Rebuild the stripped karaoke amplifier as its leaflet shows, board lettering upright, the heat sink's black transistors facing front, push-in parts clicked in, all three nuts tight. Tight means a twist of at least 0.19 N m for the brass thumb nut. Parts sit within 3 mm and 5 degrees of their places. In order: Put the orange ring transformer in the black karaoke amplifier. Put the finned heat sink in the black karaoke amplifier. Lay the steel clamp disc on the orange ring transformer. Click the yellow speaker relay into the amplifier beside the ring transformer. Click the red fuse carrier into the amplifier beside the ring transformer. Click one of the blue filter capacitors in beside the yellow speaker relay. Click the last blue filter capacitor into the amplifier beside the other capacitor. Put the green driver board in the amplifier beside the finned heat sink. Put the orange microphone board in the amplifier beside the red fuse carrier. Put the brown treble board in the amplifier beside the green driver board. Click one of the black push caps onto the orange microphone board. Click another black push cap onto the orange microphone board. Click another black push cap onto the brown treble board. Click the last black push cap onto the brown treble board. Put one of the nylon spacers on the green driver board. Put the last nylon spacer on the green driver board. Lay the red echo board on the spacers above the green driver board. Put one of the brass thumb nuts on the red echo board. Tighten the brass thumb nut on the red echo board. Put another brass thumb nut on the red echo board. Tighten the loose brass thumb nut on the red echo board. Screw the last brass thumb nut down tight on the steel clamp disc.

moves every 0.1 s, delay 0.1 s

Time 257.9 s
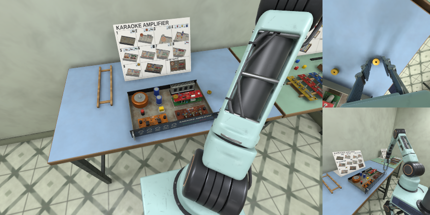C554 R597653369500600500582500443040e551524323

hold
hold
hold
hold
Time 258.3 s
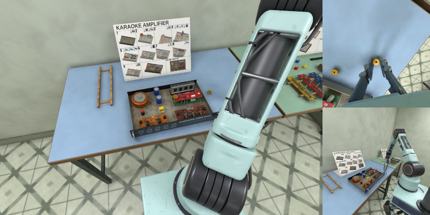C554 R597653370500600500582500443023e552524323

hold
R500499500
R495490501500501500500
R488480502500503500500
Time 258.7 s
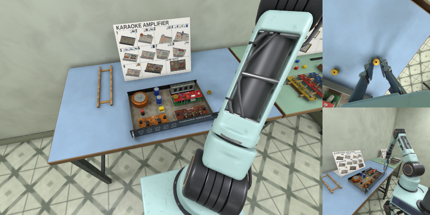C554 R597653370500600500582500443022e551524323

R475477504500508500500
R463480506500512500500
R457483508499513500500
R455486508499513501500
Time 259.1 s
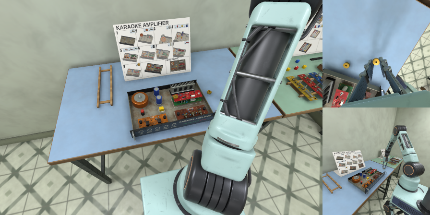C554 R586644371501600501576500434022e543518320

R454488509500513501500
R455488508500513500500
R454487508500513500500
R455488508500513501500
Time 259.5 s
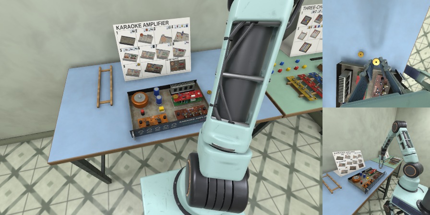C554 R567638375501600501561500421022e531513317

R459491507499512501500
R466495506499510500500
R477500504500506500500
R487504502500503501500
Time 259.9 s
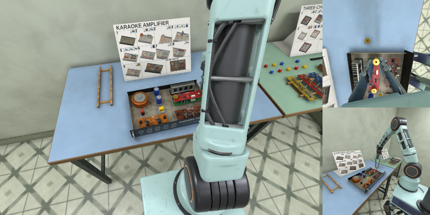C554 R549634379501600500546500411022e521511315

R495504501
hold
hold
hold
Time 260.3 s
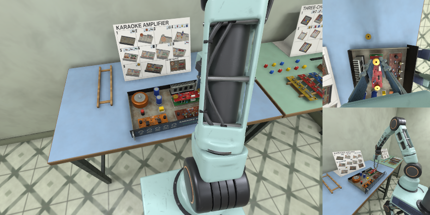C554 R546636379500600500543500410022e520512315

hold
R500502500501500500500
R500503500
R500503500
R501503501
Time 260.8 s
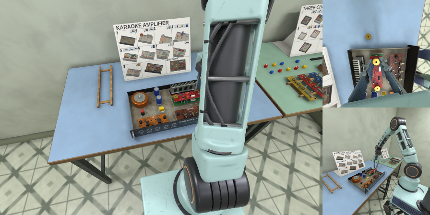C554 R546636379500600501543501410022e520512315

R501504500
R500504500
R500505500500500499500
R500504500
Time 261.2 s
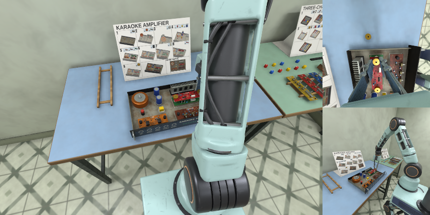C554 R546638379500600501543501410022e521512316

hold
hold
R501501500500518500500
R501501500500535500500
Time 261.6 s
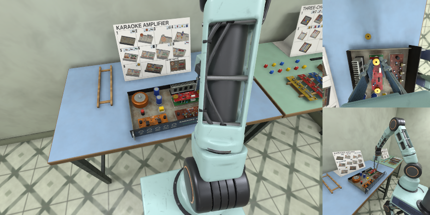C554 R546638380500600501540500408022e520513317

R501500500500541500500
R501501500500539500510
R501501500500524500505
R501500500500509500500
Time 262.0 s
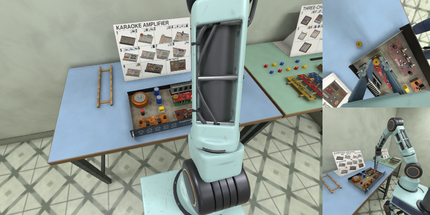C554 R546639379500600500485500401027e516514318

hold
hold
R500500500500499505500
R501500499501499510500
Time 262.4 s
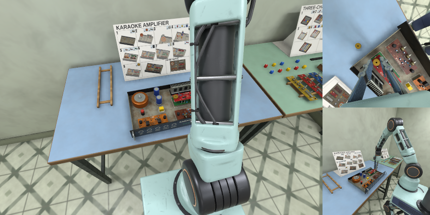C554 R546639379499600500482500402027e515514318

R503500499502500512500
R503500499502500511500
R508501496501500507500
R514503494
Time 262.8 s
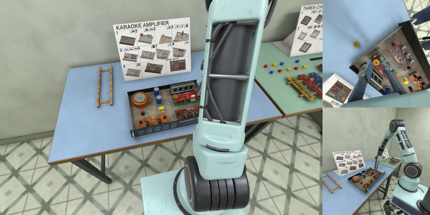C554 R547639379484599503482500402027e524514319

R511502500
R503501506
R485498510
R472495506
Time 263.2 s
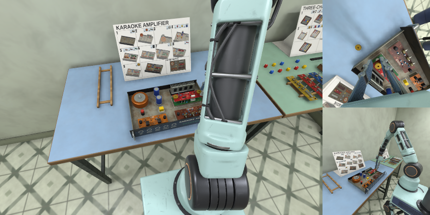C554 R550639379483598503482499402028e526515320

R475495501
R492498494
R514502491
R528505493
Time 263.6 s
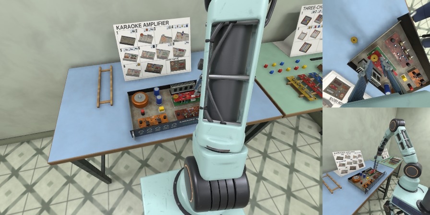C554 R543638379483598503482500402028e523513318

R524505498
R508503505
R486498510
R472495507
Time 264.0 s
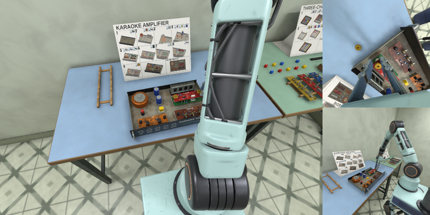C554 R550639379483598503482499402028e526515320

R476495501
R492497494
R515502490
R528505492
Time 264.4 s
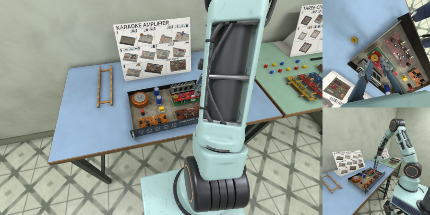C554 R543638379483598503482500402028e523513318

R524505498
R508503505
R486498510
R472495507
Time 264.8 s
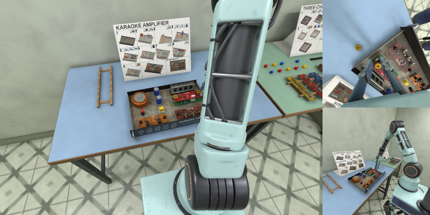C554 R550639379483598503482500402028e526515320

R476495501
R492497494
R514502490
R528505493
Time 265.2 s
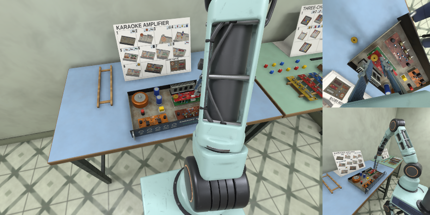C554 R543638379483598503482500402028e523513318

R525505497
R509504505
R486498509
R472495506
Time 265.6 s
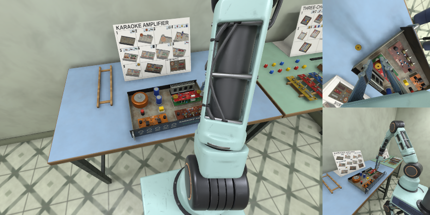C554 R550639380483598503482500402028e526515320

R476495501
R492498494
R514502491
R528505492
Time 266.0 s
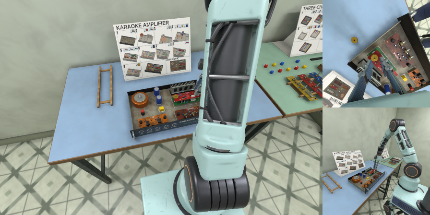C554 R543638379483598503482500402028e523513318

R524505497
R508503505
R486498509
R472495506
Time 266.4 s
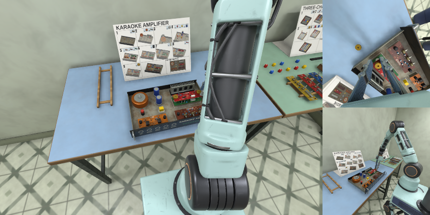C554 R550639380483598502482499402028e526515320

R475495501
R492498494
R515502491
R528505492
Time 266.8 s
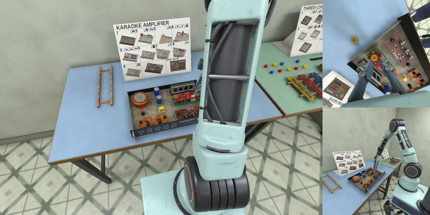C554 R543638379483599503482500402028e523513318

R524505497
R508503505
R486499509
R472495506
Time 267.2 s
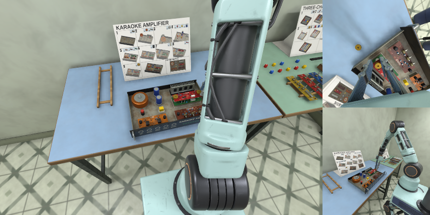C554 R550639380483598503482500402028e526515320

R476495501
R492498494
R515502491
R528505492
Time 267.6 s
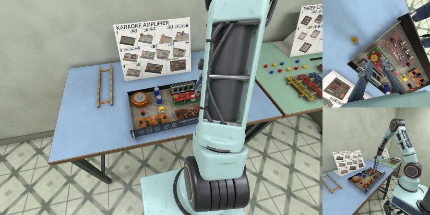C554 R543638379483598504482501402028e523513317

R524505497
R508503505
R486498510
R472495507
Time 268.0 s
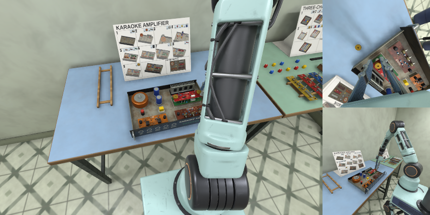C554 R550639380483598503482500402028e527515320

R476495501
R492498493
R514502490
R528505492
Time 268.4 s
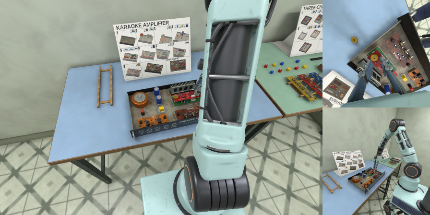C554 R543638379483598503482500402029e523513317

R525505498
R509503505
R486498509
R472495507
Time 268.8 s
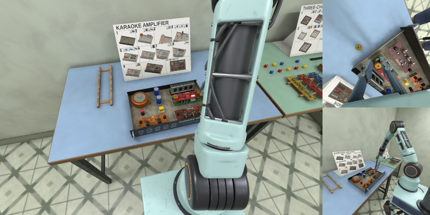C554 R550639380483598503482500402028e527515320

R477495506
R491497504
hold
hold
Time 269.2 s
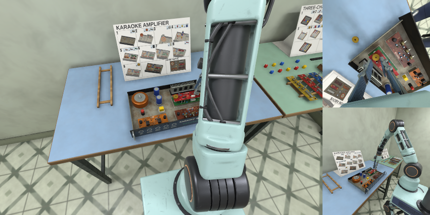C554 R543638381483598502482499402028e523514319

R499499496
R501500491
R515502490
R529505493
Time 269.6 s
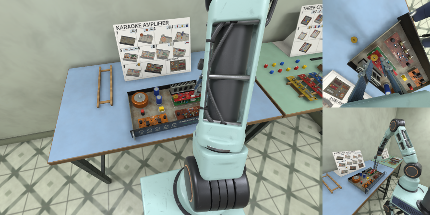C554 R543638379483598504482500402029e523513318

R525505498
R509503505
R486498509
R472495506
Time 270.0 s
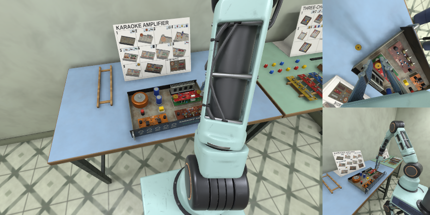C554 R550639380483598503482500402028e527515320

R473495502
R490498494
R514502491
R528505492
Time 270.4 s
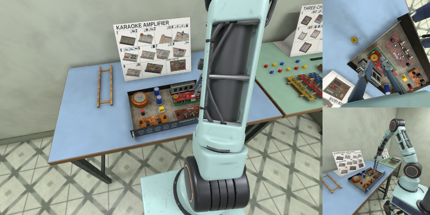C554 R543638379483598503483500402029e523513317

R526505497
R511502504
R488498508
R472495507
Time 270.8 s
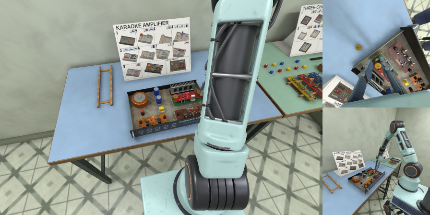C554 R550639380483598503482500402028e526515320

R474496501
R489499494
R513503490
R528505492
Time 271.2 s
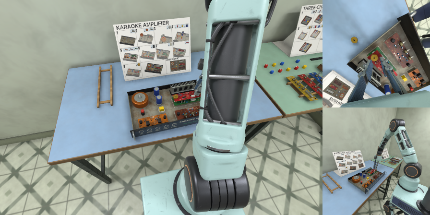C554 R543638379483598503482500402028e523513317

R526505497
R512502504
R488497509
R472495507
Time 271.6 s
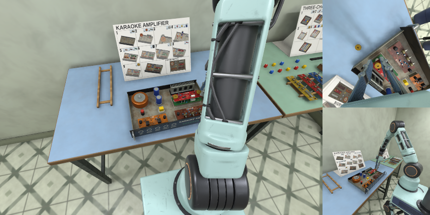C554 R550639380482598503482500402028e527515320

R474496501
R488499494
R506501492
R514502494500499500503
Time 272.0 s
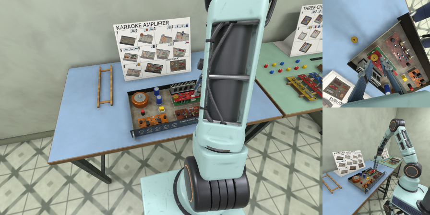C554 R543638379483599503482500402028e523513317

R512502497499495495500
R507501501499490490500
R499500503499487488500
R498500502499485489500
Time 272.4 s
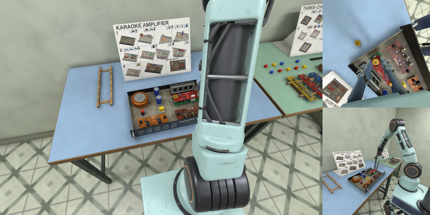C554 R546638379492600501493501400031e522513318

R499500500500477493500
R500500500500470498500
R500500500500467500500
R500500500500468500500
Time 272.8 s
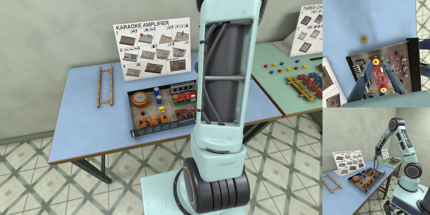C554 R546638379500600500530500405031e519513317

R500500500500480500500
R500500500500494500486
R500500500500501500500
R500500500500504500500
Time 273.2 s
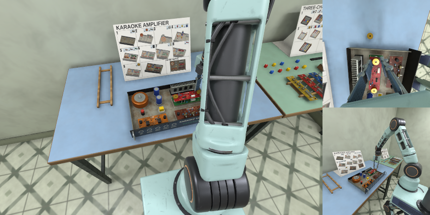C554 R546639379500600500552500415026e522513316

R501500499500507500500
R501500499500510500500
R501500499500513500500
R501500499500515500490
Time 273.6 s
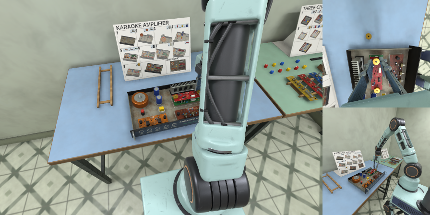C554 R546639380500600501543500410024e521513316

R501500499499512500500
hold
R501500499500503500500
hold
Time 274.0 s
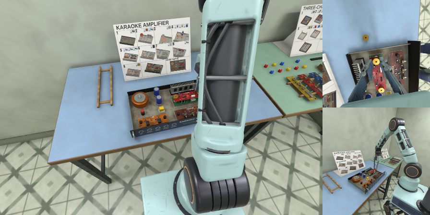C554 R546638380500600500532500405024e520513317

hold
R501500499500502500510
R501500499500501500506
hold
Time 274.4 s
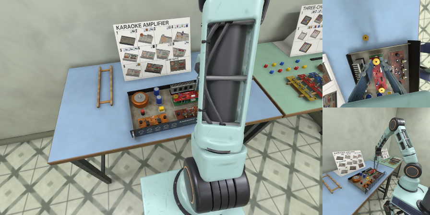C554 R546638379500600500531500405026e520513317

hold
R501496502500500500500
R505488504500497500500
R513487508500492500500
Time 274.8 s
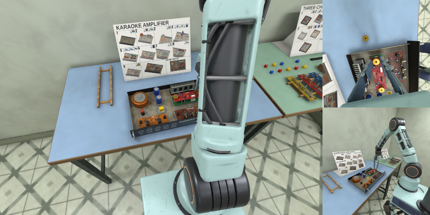C554 R546637380500600500531500405030e520513317

R522495514500488500500
R527507518500486500511
R527517517500485500500
R523522515500485500500
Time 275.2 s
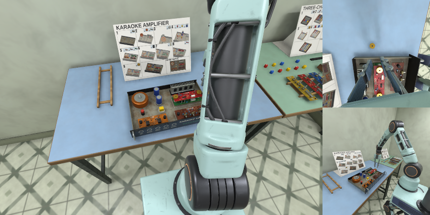C554 R556637386500600500548500412032e525515320

R520523513500486499500
R516520510501488499500
R511514507501492500500
R506508504501495500500
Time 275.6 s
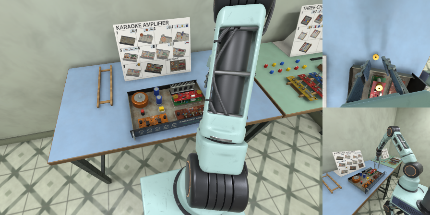C554 R564646391500600500565500424041e531523328

hold
hold
hold
hold
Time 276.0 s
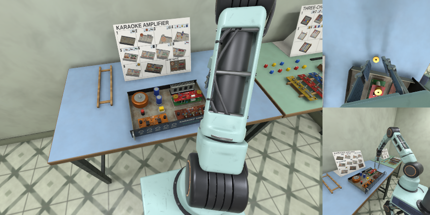C554 R565647392500600500567500426041e533524330

R500507500
R500513500
R500512500499500500500
R500507500
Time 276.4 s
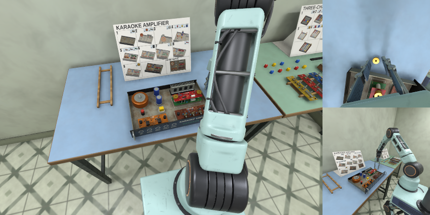C554 R565651391500600500567500426041e533525331

R500505500
R500505500
hold
hold
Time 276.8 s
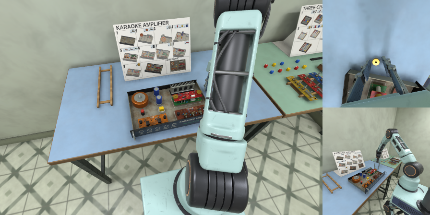C554 R565653392500600500567499426041e534527332

R500499500500500500460
R500500500
hold
hold
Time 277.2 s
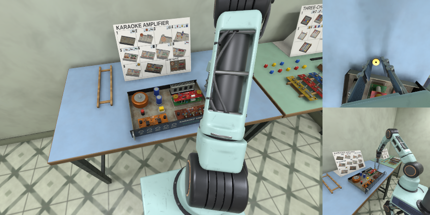C554 R565653392500600500567499426027e534527332

hold
hold
R500498500
R500488500500498500500
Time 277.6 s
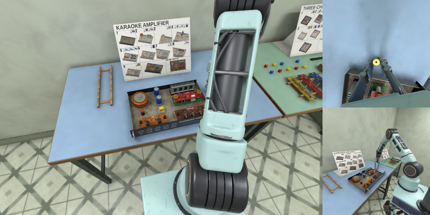C554 R565653392500600500567499426024e534527332

R498475499501495500500
R491465498501490500500
R482461496500485500500
R470469494499483500500
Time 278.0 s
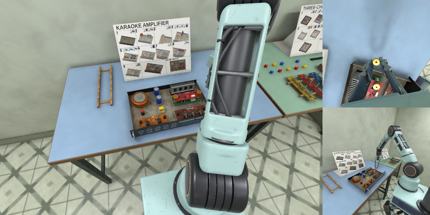C554 R562641391500600501575500434024e532522327

R461480492499482500500
R455491492499482500500
R453496491499483500500
R453498491499483500500
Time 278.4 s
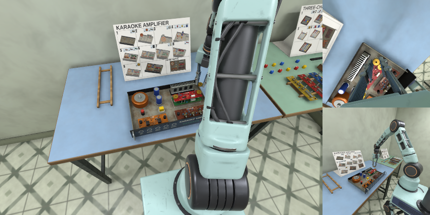C554 R545634388501600500590500456024e526514319

R453497491500482501500
R453497491500482501500
R453497491500483500500
R453498491500483500500
